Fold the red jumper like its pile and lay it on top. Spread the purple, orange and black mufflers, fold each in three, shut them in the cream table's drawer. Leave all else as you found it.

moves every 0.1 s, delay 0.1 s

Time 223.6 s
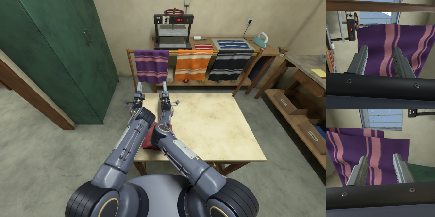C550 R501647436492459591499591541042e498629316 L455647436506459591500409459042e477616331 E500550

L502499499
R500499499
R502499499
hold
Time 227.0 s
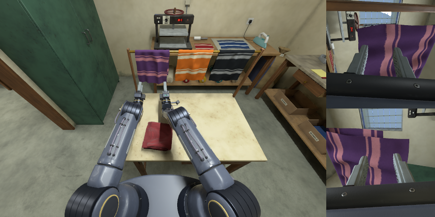C550 R502647436492459591499591541042e521612331 L456647436506459591500409459042e464609335 E500550

hold
hold
R501499498 L501499498
R503499498 L503499498 B500502500
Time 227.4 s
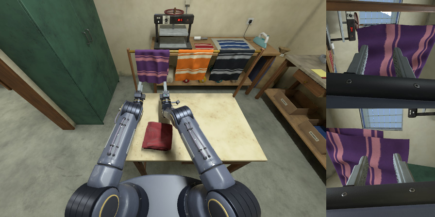C550 R502647436492459591499591541042e521612331 L456647436506459591500409459042e464609335 E500550

R506499498 L506498498 B501505500
R508499498 L507499497 B502508500
R509499497 L509499497 B502510500
R511499497 L511499497 B502512500
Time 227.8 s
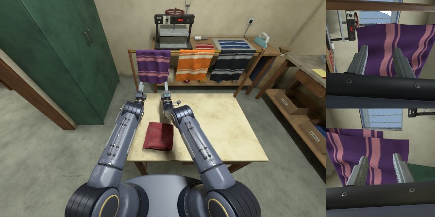C550 R504647436492460591499591541042e522611332 L459647435506459591500409459042e465608334 E500550

R513498496 L512499496 B502513499
R515499496 L514499496 B503514499
R515499496 L515499496 B503514500
R515499496 L516499496 B503515500
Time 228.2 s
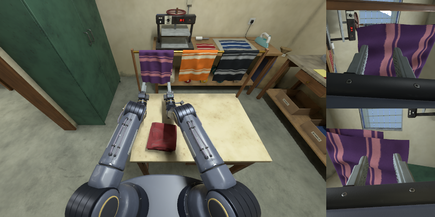C550 R511647434492460591499591541042e525609332 L465646434506459591500409459042e469607334 E500550

R515498496 L515499496 B503516500
R514499496 L514499496 B503515500
R514499497 L513499496 B502514500
R512499497 L512499496 B502512499
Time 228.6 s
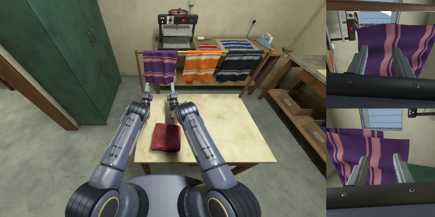C550 R517647433492460591499591541042e527607333 L471647433506460591500409459042e472607333 E500550

R511499496 L511498496 B502511499
R509499497 L509499498 B502509500
R506499498 L506499498 B501506500
R504499498 L504498498 B501504500
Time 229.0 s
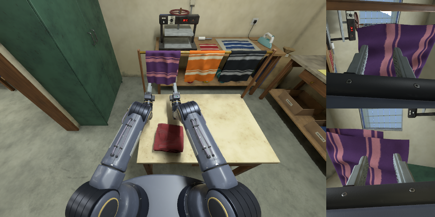C550 R520646433492459591499591541042e529606333 L475647432506459591500409459042e474607332 E500550

hold
hold
hold
hold
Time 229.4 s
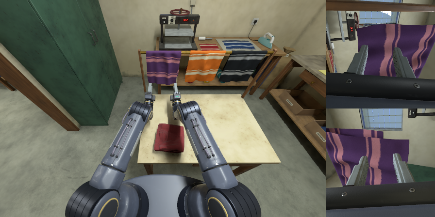C550 R521646433492459591499591541042e529606334 L475646432506459591500409459042e474607332 E500550

hold
R500502501 L500502501
R499506504 L500505504
R499510508501500500500 L499508507501500500500
R499511510 L498508510501500500497
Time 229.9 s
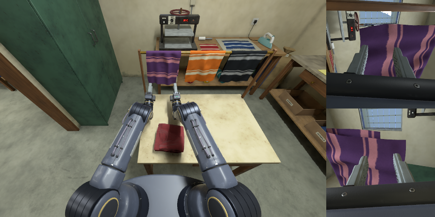C550 R521649435492459591499591541042e529610334 L475648434506459591500409459042e473610333 E500550

R499511511 L499508511
R499507511501500500497 L500505511501500500500
R499505512 L500502511
R500503513 L499501512
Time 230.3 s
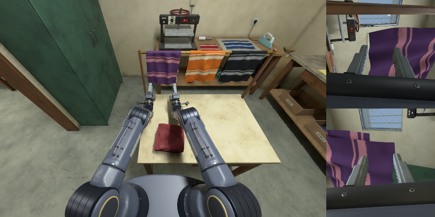C550 R520653440492458590499591542042e531620334 L475651440506458590500409457039e471618333 E500550

R500500513 L500499512
R500499514 L500499513
R500499515 L500499513
R500500515 L500499512
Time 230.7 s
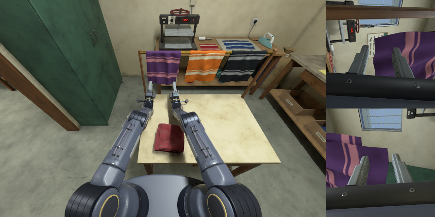C550 R520653447492458590499591542039e533629333 L474651446506458590500409457039e468625333 E500550

R500500511 L500499509
R500499507 L500499506
L500499503
hold
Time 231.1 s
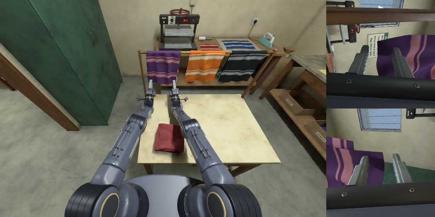C550 R520654451492458590499591542039e536639331 L474651449506458590500409458039e466630332 E500550

hold
hold
hold
hold
L499498497
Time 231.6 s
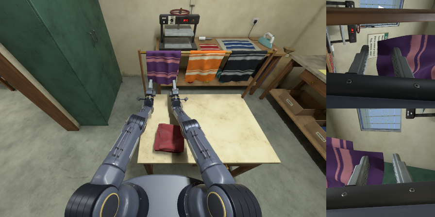C550 R520654451492458590499591542039e536638331 L474651450506458590500409458039e466631332 E500550

R500497496
hold
L500498498
hold
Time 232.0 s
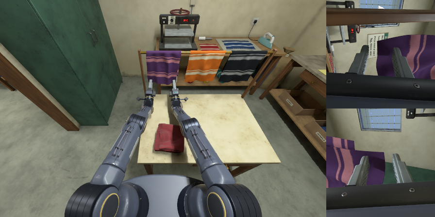C550 R520653451492458590499591542039e535636332 L474651449506458590500409458039e466630332 E500550

R501499498
hold
hold
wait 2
R500497497500500500495 L500497498500499500494
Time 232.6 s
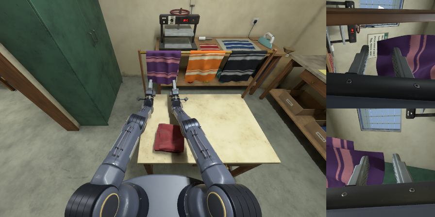C550 R520654451492458590499591542039e535637332 L474651449506458590500409458039e466630332 E500550

R500496497500500500489 L500496497500499500489
R500494497 L500495497
R500495497500500500483 L499496497500500500482
R500494497 L500496497
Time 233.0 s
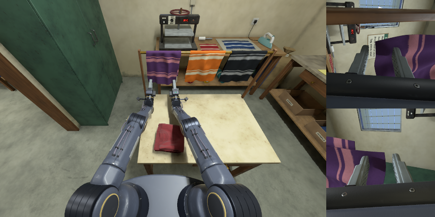C550 R520652451492458590499591542027e535633333 L474650449505458591501409458036e467627333 E500550

R500496496500500500492 L500495497500500500487
R500495497 L500494497
R500495497500500500486 L500495497500500500484
R501493496 L500494497
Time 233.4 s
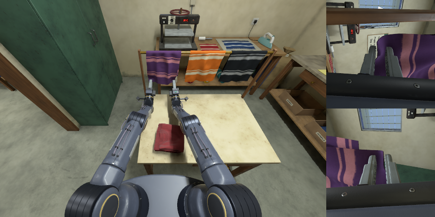C550 R520651450492458590499591542007e534630333 L474649448505458591500409458009e468624333 E500550

R500492496 L500492496
R500493497 L500493497
hold
hold
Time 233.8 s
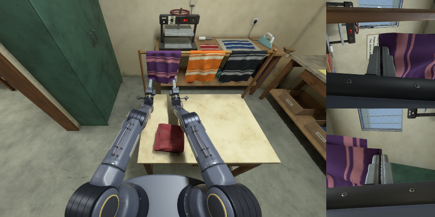C550 R520649450492458590499591542001e533626334 L474646448505458591500409458002e468621333 E500550

hold
hold
R500498498
hold
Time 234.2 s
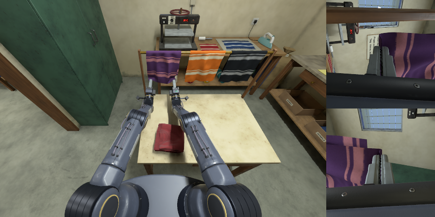C550 R520649449492458590499591542001e533626334 L474647448505458591500409458002e468621333 E500550

hold
L499499499
hold
hold
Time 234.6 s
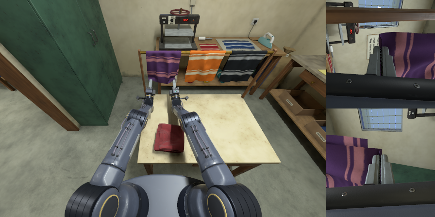C550 R520649449492458590499591542001e533626334 L474647448505458591500409458002e468622333 E500550

hold
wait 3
R503495491499500500500 L501495490499500500500
R506489482498500500500 L502490481497500500500
R507481474496500500500 L503483474496500500500
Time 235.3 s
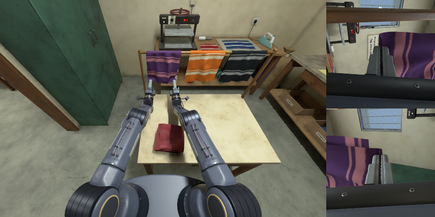C550 R521647446492460591499591540001e532617334 L475645444505460592501408460002e470614333 E500550

R507478470495500500500 L502479470494500500500
R505474471495500500500 L501475471494500500500
R503472473494500500500 L501472474494500500500
R501469476494500500500 L500469478494500500500
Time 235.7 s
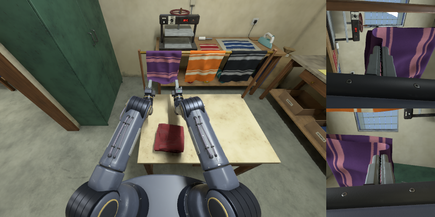C550 R524637434492467594499594533001e530593332 L475636433506468595501405468002e475592329 E500550

R500466477494500500500 L500466479494500500500
R500464479494500500500 L500463481494500500500
R500464482494500500500 L500463483494500500500
R500463484494500500500 L499462485495500500500
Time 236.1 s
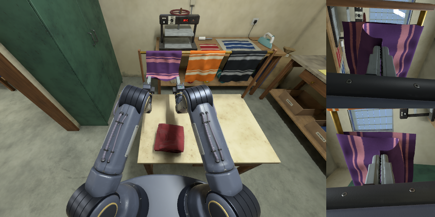C550 R524622426492476597499597524001e531572324 L476621425506477597501403477002e475571321 E500550

R500463485495500500500 L500464486495500500500
R500463487495500500500 L500464488496500500500
R500462489496500500500 L500462489496500500500
R500461490496500500500 L499462490496500500500
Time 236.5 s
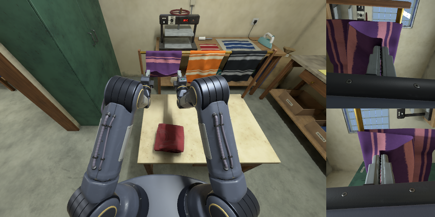C550 R524607421492483598499599517001e534556313 L476605420506483598501401483002e472556310 E500550

R500460490496500500500 L500461491495500500500
R500460490495500500500 L500461491496500500500
R500460491496500500500 L500461491496500500500
R500460491496500500500 L500461491496500500500
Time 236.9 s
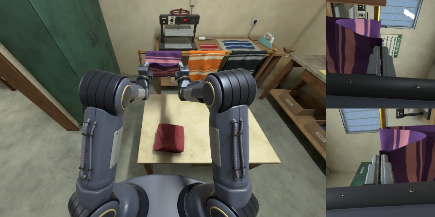C550 R524590417492489599499599511001e539544301 L476589416506490599501401490002e467544298 E500550

R500461491496500500500 L500461491497500500500
R500459491497500500500 L500460491498499500500
R500460491498500500500 L500460492498499500500
R500460491498500500500 L500461492497500500500
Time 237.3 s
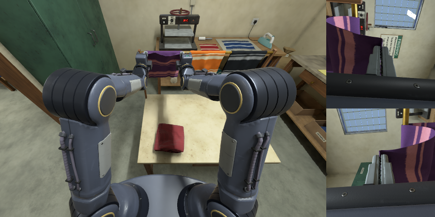C550 R524574414491494599500600506001e543537289 L476573413505494600500400493002e463537288 E500550

R500459492498500500500 L500460492
R499460492498500500500 L500460492498500500500
R500460492498500500500 L500462492498500500500
R500460492498500500500 L500461492498500500500
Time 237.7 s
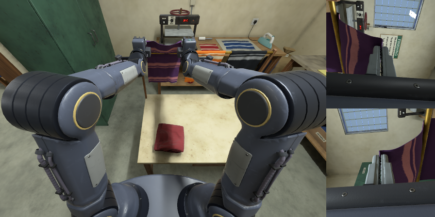C550 R524557411491497600500600503001e545533280 L476557411506497600500400497002e461533278 E500550

R500461492498500500500 L500462493498500500500
R500469494498500500500 L500469494
R500477496 L500478496499500499500
R499489498 L500489497
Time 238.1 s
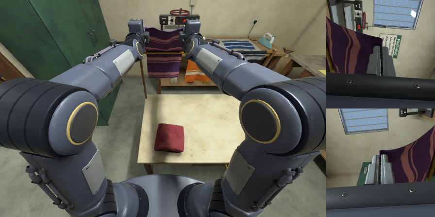C550 R524544409491500600500600500001e542531274 L476544409506500600500400500002e463532273 E500550

hold
R500499498
L500499499
hold
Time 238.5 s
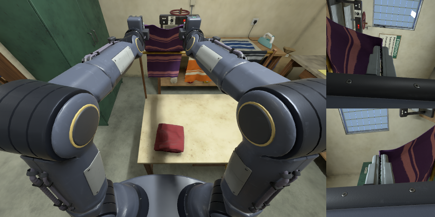C550 R524542409491499600500600501001e542531273 L476543408506500600500400500002e464532272 E500550

hold
hold
R500500499
R500501500
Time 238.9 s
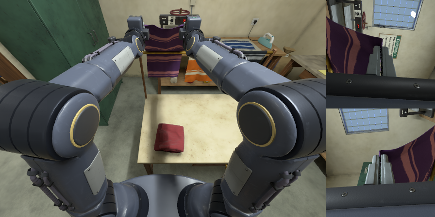C550 R524543409491499600500600501001e542531274 L476543409506500600500400500002e464532272 E500550

hold
hold
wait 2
R500491497 L500491497
R500483496 L500483496
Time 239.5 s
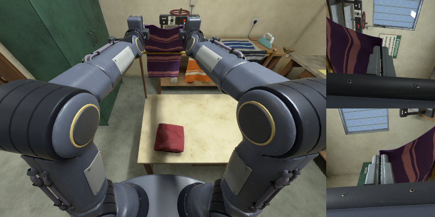C550 R524543409491499600500600501001e542531274 L476543409506500600500400500002e464532272 E500550

R500474493499500500500 L500474493
R500469492 L500469491
R500466490 L499467490
R500466489 L500467490500499501500
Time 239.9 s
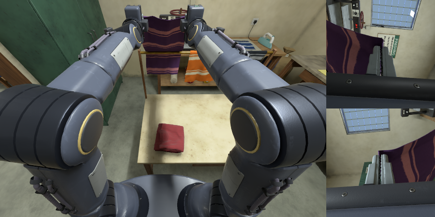C550 R524532407491500600500600500001e535531270 L476531406506500600500400500002e468532268 E500550

R500467489 L500467489
R500468488501501500500e483503495 L500467488
R500469487e484503496 L499468488e509502496
R499468487e488503497 L499468487e508502497
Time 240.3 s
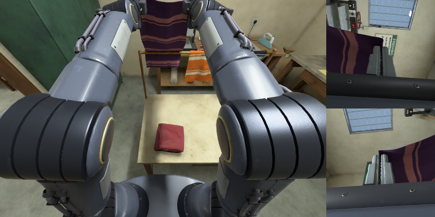C550 R524518403492500600500600500001e528532266 L476518402505500600501400500002e473532266 E500550

R501469487e492502498 L500469486e506501497
R501470486e494501498 L501470485e504501497
R500470484e496501498 L501470484e503500497
R500470482e498500498 L500470483e502500498
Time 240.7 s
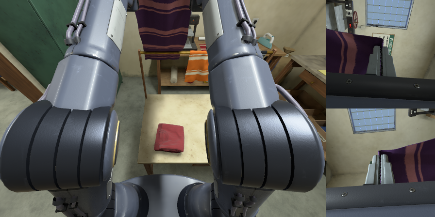C550 R524505397492500600500600500001e526533265 L476505396505500600500400500002e475533264 E500550

R500471481e499500498 L499471482e500500497
R500472481e500500498 L500472481e499499497
R500477484e500500499 L500477483e499499498
R500484488e501499500 L500484488e500500499
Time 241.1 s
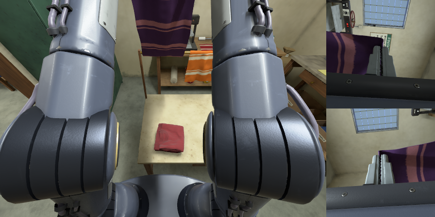C550 R524493390492500600500600500001e526533264 L476493389505500600500400500002e475533263 E500550

R500492494e501500500 L499492494
Re500500501
hold
hold
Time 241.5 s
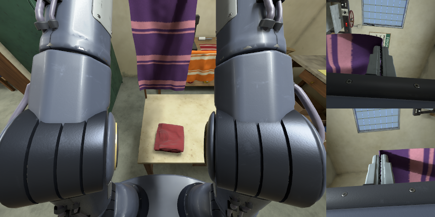C550 R524490388492500600500600500001e526533264 L476490387505500600501400500002e475533263 E500550

hold
hold
hold
hold
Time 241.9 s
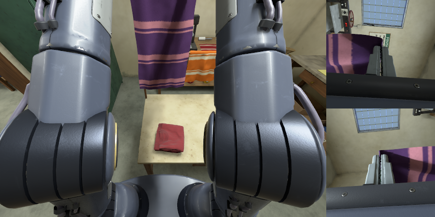C550 R524490388492500600500600500001e526533264 L476490387505500600500400500002e475532263 E500550

hold
hold
hold
hold
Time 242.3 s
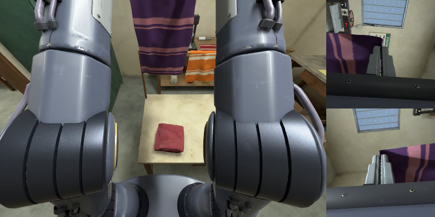C550 R524490388492500600500600500001e526533264 L476490387505500600500400500002e475532263 E500550

hold
hold
hold
B500498500
